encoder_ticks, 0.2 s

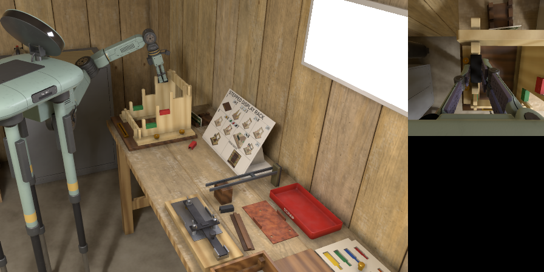R joints -24 109 72 70 80 98 -12, 827 -171 248, 21 -16 -96, -63 -78 0, 21. Torso joints 610. Base. Camera -982 -1281 1051, 80 37 -48, 44 -90 4
1776,3291,2865,2843,2962,3164,1914,21,610,0,0,2048

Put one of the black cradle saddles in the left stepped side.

1772,3282,2870,2853,2964,3158,1910,12,609,0,0,2048
